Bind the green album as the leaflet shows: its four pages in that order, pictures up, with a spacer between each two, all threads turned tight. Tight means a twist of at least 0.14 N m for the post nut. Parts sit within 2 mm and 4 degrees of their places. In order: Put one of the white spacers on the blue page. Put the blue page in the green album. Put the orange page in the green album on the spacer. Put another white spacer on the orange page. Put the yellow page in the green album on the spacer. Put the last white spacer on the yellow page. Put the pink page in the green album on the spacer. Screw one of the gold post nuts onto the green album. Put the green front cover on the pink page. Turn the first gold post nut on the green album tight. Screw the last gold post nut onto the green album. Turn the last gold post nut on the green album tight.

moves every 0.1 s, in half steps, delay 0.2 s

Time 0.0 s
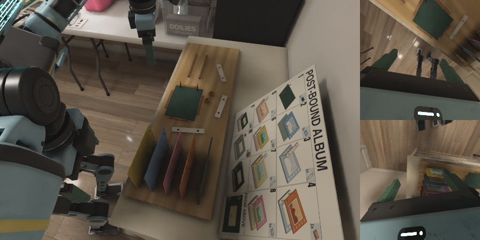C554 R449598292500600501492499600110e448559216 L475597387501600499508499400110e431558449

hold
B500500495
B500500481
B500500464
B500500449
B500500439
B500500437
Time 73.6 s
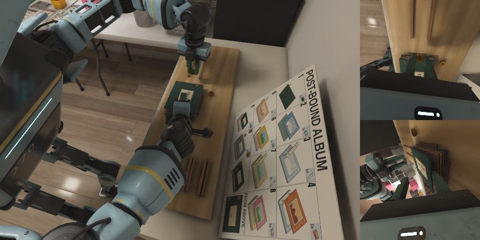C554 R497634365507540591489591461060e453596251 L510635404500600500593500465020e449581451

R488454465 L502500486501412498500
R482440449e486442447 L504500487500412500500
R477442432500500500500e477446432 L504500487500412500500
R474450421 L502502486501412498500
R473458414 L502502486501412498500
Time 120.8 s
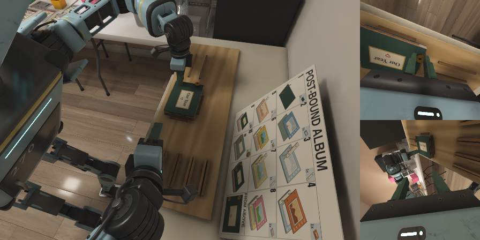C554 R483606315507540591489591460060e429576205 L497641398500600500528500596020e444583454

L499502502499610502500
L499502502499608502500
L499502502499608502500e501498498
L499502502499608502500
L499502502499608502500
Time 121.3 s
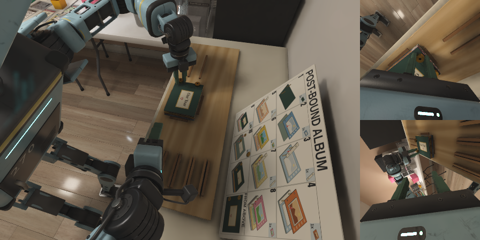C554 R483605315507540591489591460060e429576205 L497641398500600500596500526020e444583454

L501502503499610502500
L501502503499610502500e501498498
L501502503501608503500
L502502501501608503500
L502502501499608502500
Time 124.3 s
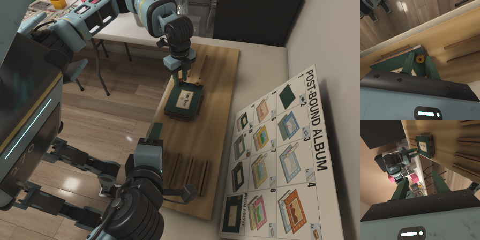C554 R483606315507540591489591460060e429576205 L497642398500600500571500570030e444582454

L500498500501388498500
L500502500501388498500e501498498
L500500500501388498500
L500500500500388500500
L500500500502388501500e500496500
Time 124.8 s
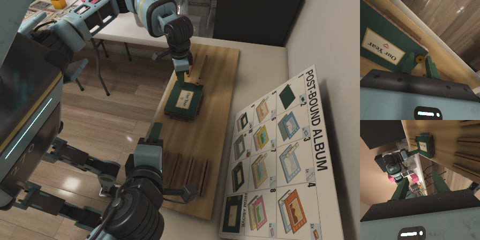C554 R483606315507541591489591460060e429576205 L497642398500600500474500597030e444582454

L500500500502388501500
L500500500501388498500
L500500500501388498500e501498498
L500500500503396499500
L500500500500434500500
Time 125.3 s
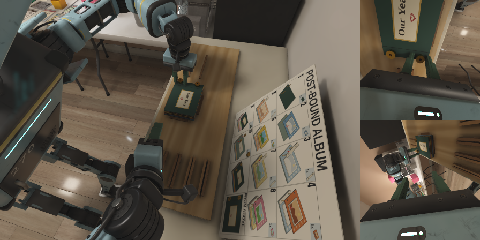C554 R483606315507541591489591460060e429576205 L497642398500600500403500526030e444582454

hold
L500500500500496500500
L500500500500500500470
hold
hold
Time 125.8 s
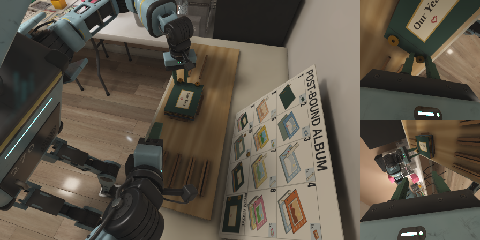C554 R483605315507541591489591460060e429576205 L497642398500600500401500486029e444582454

hold
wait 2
L500500500500548500500
L500500500500594500500e501496498
L500500500499610502500
L500500500499612502500
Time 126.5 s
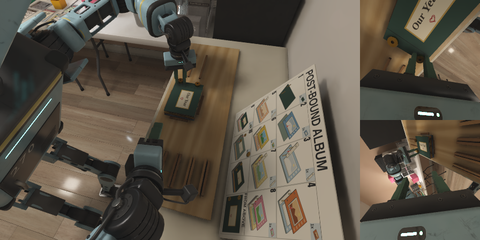C554 R483606315507541591489591460060e429576205 L497642398500600500400500499019e444582454

L500500500499612502500
L500500500499614502500e500500500
L500500500499614502500
L500500500499612502500
L500500500499612502500e501496498
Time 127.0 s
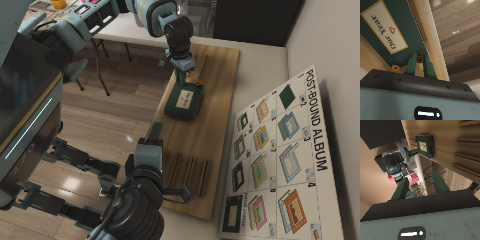C554 R483606315507541591489591460060e429576205 L497642398500600500449500586019e444582454

L500500500499610502500
L500500500499612502500
L500500500497612501500
L500500500497614501500e497498501
L500500500499612502500
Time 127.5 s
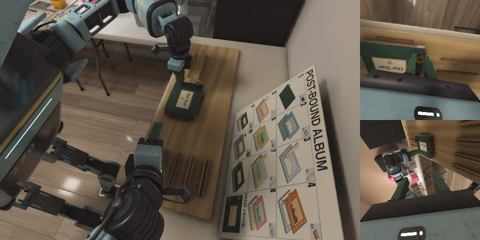C554 R483605315507541591489591460060e429576205 L497642398500600501549499587019e444582454

L500500500499612502500
L500500500499612502500
L500500500498612504500e500498500
L500500500498612504500
L500500500499612502500
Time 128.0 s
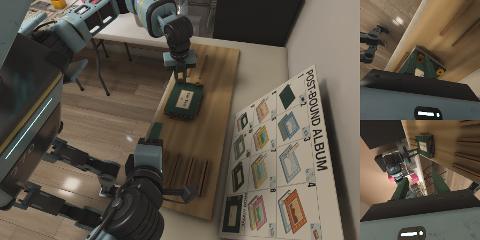C554 R483605315507541591489591460060e429576205 L497642398501600501600499501019e444583454

L500500500499612502500
L500500500499610502500e501498498
L500500500499612502500
L500500500499614502500
L500500500499614502500e501496498
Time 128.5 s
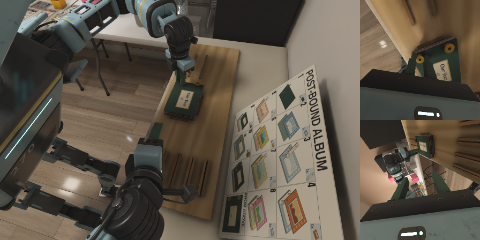C554 R483606315507541591489591460060e429576205 L497642398500600500551500414019e444583454

L500500500499612502500
L500500500499604502510
L500500500499566502500
L500498500
hold
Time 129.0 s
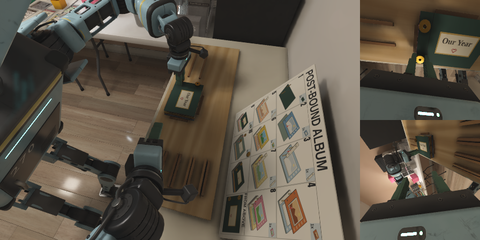C554 R483605315507541591489591460060e429576205 L497642398500600500453500412020e444583454

L500498500500492500500
L500500500500454500500
L500500500503412499500
L500500500503390499500e501494498
L498500499501388498500
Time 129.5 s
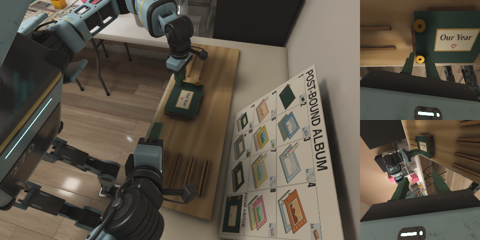C554 R483606315507541591489591460060e429576205 L497642398500600500456500410029e444583454

L500500500501388498500
L500502500500388500500
L500500500500388500500e497496501
L500500500501388498500
L500500500501388498500
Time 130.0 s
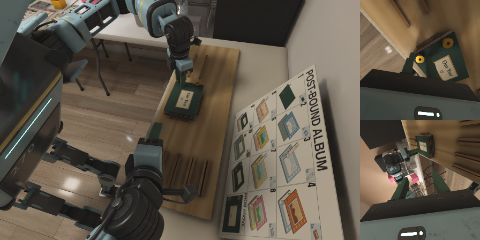C554 R483606315507541591489591460060e429576205 L497642398500600500554500416029e444583454

L500500500501388498500
L500500500503386499500e501492498
L500500500500388500500
L500500500501388498500
L499502502501386498500
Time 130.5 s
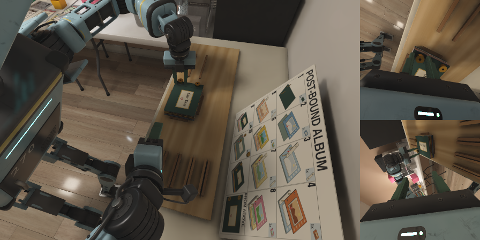C554 R483605315507541591489591460060e429576205 L497642398500600501600500505029e444583454

L500500500501388498500e501498498
L500498500500388500500
L501498498500388500500
L500502500502388501500e500496500
L500500500503388499500
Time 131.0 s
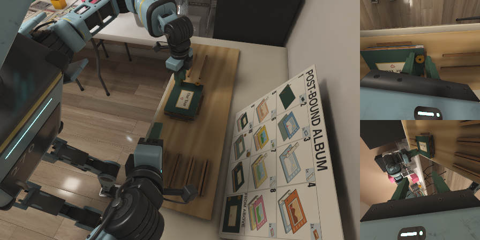C554 R483606315507541591489591460060e429576205 L497642398500600500545500589029e444582454

L500500500503390499500
L500500500501388498500
L500500500501388498500e497494501
L500500500501388498500
L500500500502388501500
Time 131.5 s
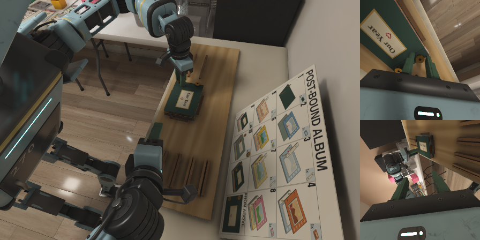C554 R483606315507540591489591460060e429576205 L497642398500600500446500584029e444583454

L500500500502386501500
L500500500501396498500e497496501
L498500499501436498500
L500498500500476500500
L500500500
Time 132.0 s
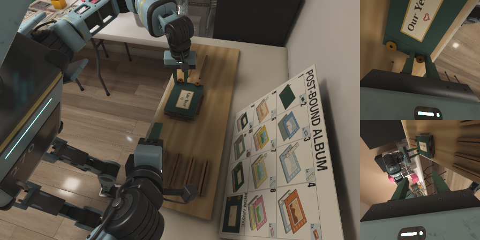C554 R483606315507541591489591460060e429576205 L497642398500600500400500496029e444582454

L500502500500500500471
L500500500
hold
hold
hold
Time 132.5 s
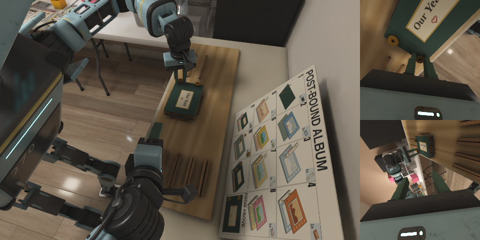C554 R483605315507541591489591460060e429576205 L497642398500600500401500486020e444581454

hold
L500500500500548500500
L500500500499594502500
L500500500499612502500
L500500500499612502500e501494498
L500500500499612502500
L500500500499612502500
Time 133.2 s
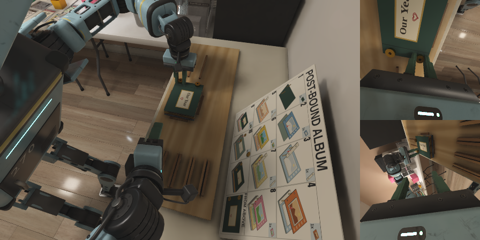C554 R483606315507541591489591460060e429576205 L497642398500600500408500540020e444582454

L500500500499612502500
L500500500499612502500
L500500500497614501500e497496501
L500500500497612501500
L500500500497612501500
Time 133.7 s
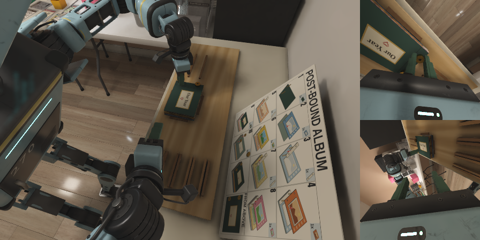C554 R483606315507541591489591460060e429576205 L497642398499600501489499599020e444583454

L500500500499612502500
L500500500499612502500
L500500500499612502500e501496498
L500500500497612501500
L500500500497612501500
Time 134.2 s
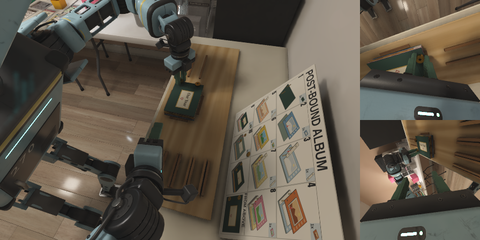C554 R483606315507541591489591460060e429576205 L497642398500600501580500560019e444583454

L500500500499612502500
L500500500499610502500e500500500
L498500499499612502500
L498500499499612502500
L500500500499612502500e501496498
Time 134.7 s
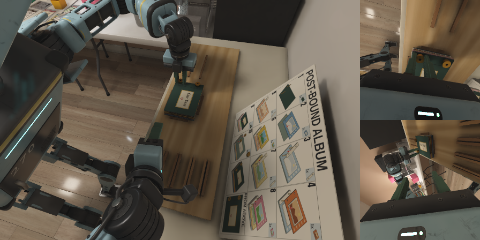C554 R483606315507541591489591460060e429576205 L497642398500600500592500460019e444583454

L500500500499612502500
L500500500499612502500
L500500500499612502500
L500500500499612502500e500500500
L500500500497604501510
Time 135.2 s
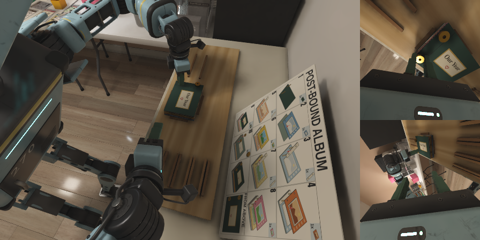C554 R483606315507541591489591460060e429576205 L497642398500600500511500401019e444583454

L500500500497564501500
L499498502500524500500
hold
L500500500500492500500
L500500500500452500500e501496498
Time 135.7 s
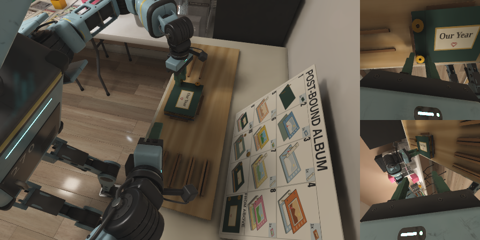C554 R483606315507541591489591460060e429576205 L497642398500600500444500417029e444584454

L500500500500412500500
L501500498501392498500
L500500500503388499500e501494498
L500500500503386499500
L500500500501388498500
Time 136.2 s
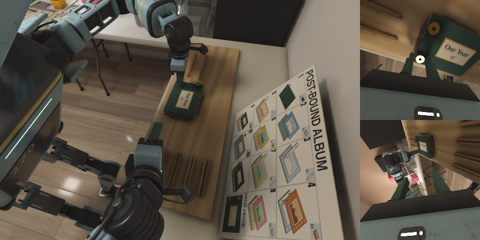C554 R483606315507541591489591460060e429576205 L497642398500600500494500400029e444584454

L500500500501388498500
L500500500500388500500e501496498
L500500500501388498500
L500500500501390498500
L500500500501388498500
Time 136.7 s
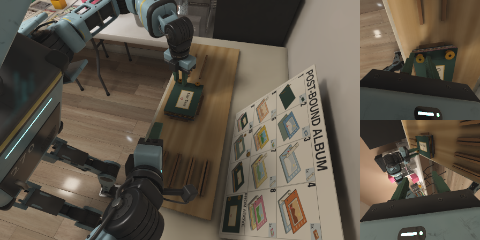C554 R483605315507541591489591460060e429576205 L497642398499600500584501446029e444583454

L500500500501388498500e497496501
L500500500501388498500
L500500500500388500500
L500500500500386500500e501496498
L500500500501388498500
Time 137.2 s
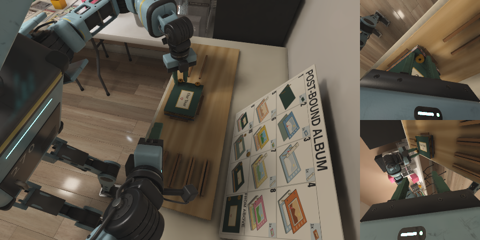C554 R483606315507541591489591460060e429576205 L497642398500600500589500545029e444583454

L500500500503390499500
L500500500502388501500
L500500500501388498500e501498498
L500500500501388498500
L500500500501388498500
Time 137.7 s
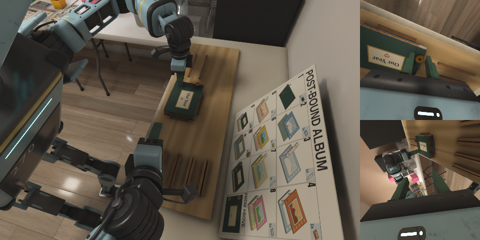C554 R483606315507541591489591460060e429576205 L497642398499600500505500600029e444583454

L500500500502388501500e501492498
L500500500502388501500
L500498500501388498500
L499500502501390498500
L500502500501396498500
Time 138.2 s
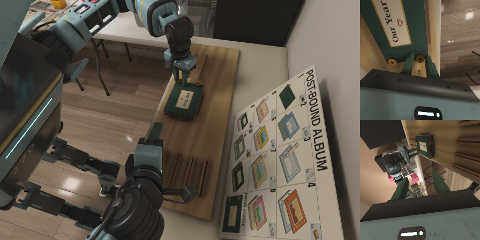C554 R483606315507541591489591460060e429576205 L497642398499600500416499554029e444581454

L500500500500434500500
hold
L500500500502496501500
L500502500502500501471
hold
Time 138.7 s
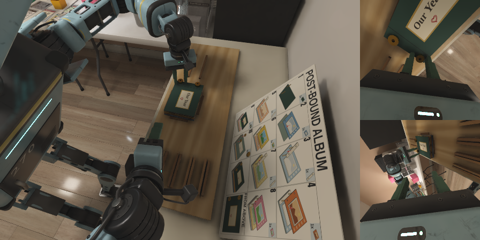C554 R483606315507541591489591460060e429576205 L497642398500600500401500486029e444582454

L500500500
hold
hold
hold
L500500500498546499500e498492499
L500500500497594501500
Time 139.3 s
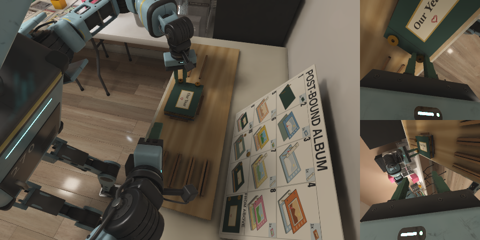C554 R483606315507541591489591460060e429576205 L497642398500600501401500486020e444582454

L500500500499612502500
L500500500499612502500
L500500500499612502500
L500500500499612502500e501494498
L500500500499612502500
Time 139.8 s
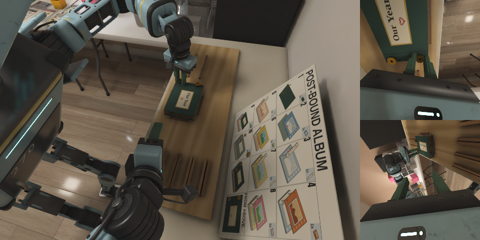C554 R483606315507541591489591460060e429576205 L497642398500600500425500566020e444582454

L500500500499610502500
L498500499497612501500
L500500500497612501500
L500500500499614502500e500500500
L500500500499614502500
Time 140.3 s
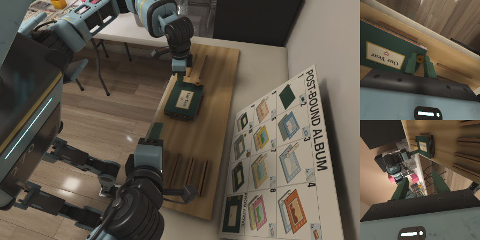C554 R483606315507541591489591460060e429576205 L497642398500600500519500598020e444582454

L500500500499612502500e496496503
L499500502497612501500
L499500502499612502500
L500500500499612502500
L500500500499614502500e501496498
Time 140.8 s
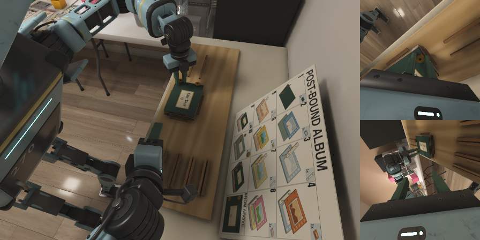C554 R483606315507540591489591460060e429576205 L497642398500600500595499532020e444582454

L500500500498612504500
L500500500499610502500
L499500502499612502500
L500500500499612502500e501496498
L500500500499612502500
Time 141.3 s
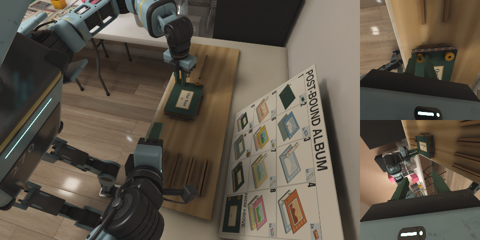C554 R483606315507541591489591460060e429576205 L497642398500600500575500434020e444583454

L500500500499612502500
L500500500499612502500
L500500500499612502500
L500500500500604500510e501498498
L500500500500566500500
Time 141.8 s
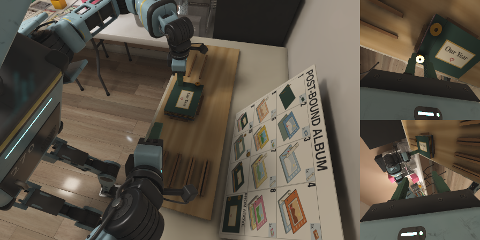C554 R483606315507541591489591460060e429576205 L497642398500600500480500402020e444583454

hold
hold
L500498500499492502500
L500498500500454500500
L500500500501412498500
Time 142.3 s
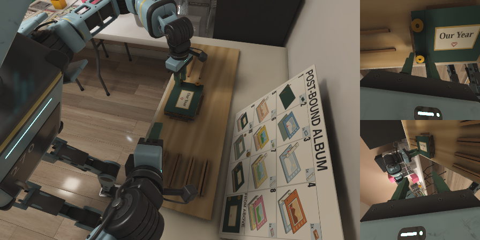C554 R483606315507541591489591460060e429576205 L497642398500600501444500417030e444583454

L500500500501390498500e497496501
L500500500501388498500
L500500500501388498500
L500502500500388500500
L500500500500388500500e497494501
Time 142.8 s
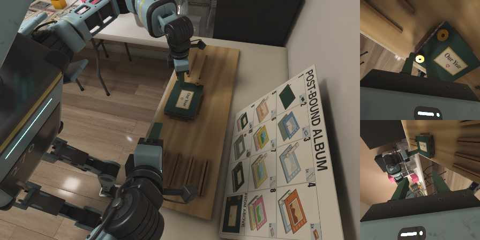C554 R483606315507541591489591460060e429576205 L497642398500600501526500403030e444583454

L500500500501388498500
L500500500501388498500
L500500500502388501500
L500500500503388499500e500496500
L500500500501390498500
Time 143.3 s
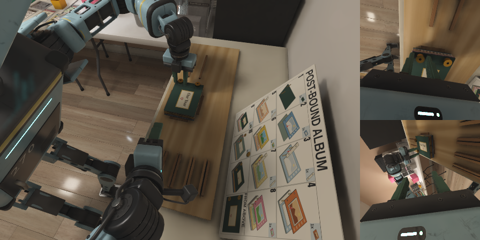C554 R483605315507541591489591460060e429576205 L497642398500600500597500475030e444583454

L500500500501388498500
L500500500501386498500e501498498
L500500500501388498500
L500500500501388498500
L500500500500388500500e501498498
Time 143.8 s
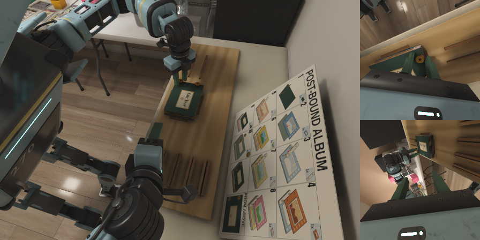C554 R483606315507541591489591460060e429576205 L497642398500600500571500571030e444583454

L500500500500388500500
L500500500503388499500
L498500499503388499500e501494498
L500500500501388498500
L500500500501388498500
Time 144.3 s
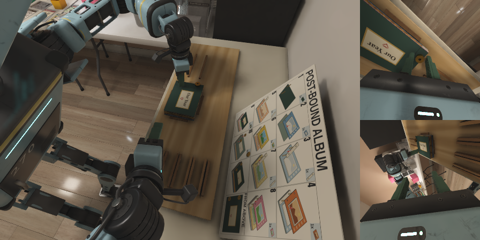C554 R483605315507541591489591460060e429576205 L497642398500600500474499597030e444583454

L500500500500390500500
L500500500500388500500e501496498
L500500500502386501500
L500500500503396499500
L500500500500434500500
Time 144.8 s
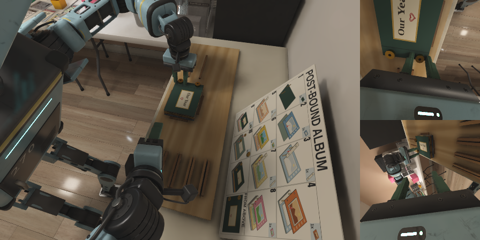C554 R483605315507541591489591460060e429576205 L497642398500600500403500526030e444582454

hold
L500500500500496500500
L500500500500500500470
hold
L500500500
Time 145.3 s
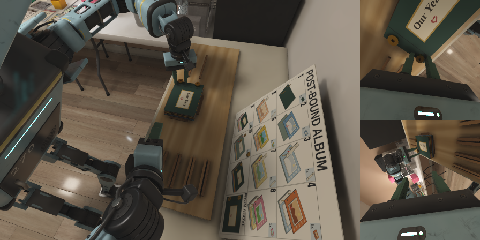C554 R483606315507541591489591460060e429576205 L497642398500600500401500486030e444582454

hold
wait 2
L500500500500544500500
L500500500500586500500e501496498
L500500500500602500500
L500500500499602502500
